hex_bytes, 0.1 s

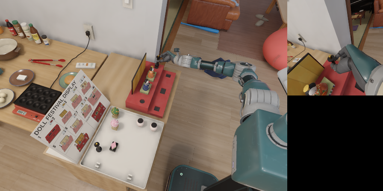R 148 859 941, -82 57 5, 6 0 100, 1, tips 16 35 124, 16 57 125, 7 45 63, -10 43 56, -22 42 51. Base. Camera 1004, 4 81 59, 100 -5 0

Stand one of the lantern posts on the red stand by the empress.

800800800800800800FFF800800800800800800800800800800800800800800800800800800
